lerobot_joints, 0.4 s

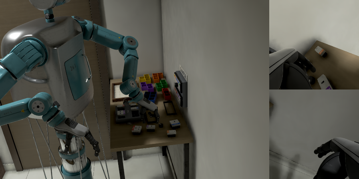R joints -47 46 40 144 47 -66 20, 276 -391 237, 0 0 -100, 100 0 0, 96, tips 15 -12 123, 21 106 124, 4 106 125. L joints 65 24 -111 96 17 -68 105, 437 91 61, 0 0 -100, -100 -5 0, 34, tips 15 -13 124, 15 -81 125, 7 -44 74. Torso joints 418. Base. Camera 683 -1116 841, -23 87 -43, 97 21 -8
{"right_j1.pos": -47.0, "right_j2.pos": 45.6, "right_j3.pos": 40.0, "right_j4.pos": 143.6, "right_j5.pos": 47.3, "right_j6.pos": -65.6, "right_j7.pos": 19.7, "right_grip.pos": 100, "right_thumb_x.pos": 15.0, "right_thumb_y.pos": -12.0, "right_thumb_z.pos": 123.1, "right_index_x.pos": 21.2, "right_index_y.pos": 105.6, "right_index_z.pos": 124.3, "right_middle_x.pos": 4.0, "right_middle_y.pos": 106.3, "right_middle_z.pos": 125.3, "left_j1.pos": 65.3, "left_j2.pos": 24.3, "left_j3.pos": -111.4, "left_j4.pos": 96.5, "left_j5.pos": 17.3, "left_j6.pos": -67.7, "left_j7.pos": 105.3, "left_grip.pos": 36, "left_thumb_x.pos": 15.2, "left_thumb_y.pos": -13.0, "left_thumb_z.pos": 124.3, "left_index_x.pos": 15.2, "left_index_y.pos": -80.7, "left_index_z.pos": 125.4, "left_middle_x.pos": 6.6, "left_middle_y.pos": -44.0, "left_middle_z.pos": 74.2, "t1.pos": 418.2, "forward.pos": 0.0, "left.pos": 0.0, "turn_left.pos": 0.0}

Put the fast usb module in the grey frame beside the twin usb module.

{"right_j1.pos": -47.0, "right_j2.pos": 45.6, "right_j3.pos": 39.9, "right_j4.pos": 143.5, "right_j5.pos": 47.2, "right_j6.pos": -65.6, "right_j7.pos": 19.7, "right_grip.pos": 100, "right_thumb_x.pos": 15.0, "right_thumb_y.pos": -12.0, "right_thumb_z.pos": 123.1, "right_index_x.pos": 21.2, "right_index_y.pos": 105.6, "right_index_z.pos": 124.3, "right_middle_x.pos": 4.0, "right_middle_y.pos": 106.3, "right_middle_z.pos": 125.3, "left_j1.pos": 61.9, "left_j2.pos": 22.6, "left_j3.pos": -111.7, "left_j4.pos": 90.8, "left_j5.pos": 14.4, "left_j6.pos": -64.2, "left_j7.pos": 105.6, "left_grip.pos": 36, "left_thumb_x.pos": 15.4, "left_thumb_y.pos": -13.0, "left_thumb_z.pos": 124.3, "left_index_x.pos": 15.2, "left_index_y.pos": -80.5, "left_index_z.pos": 125.4, "left_middle_x.pos": 6.6, "left_middle_y.pos": -43.8, "left_middle_z.pos": 73.7, "t1.pos": 418.2, "forward.pos": 0.0, "left.pos": 0.0, "turn_left.pos": 0.0}
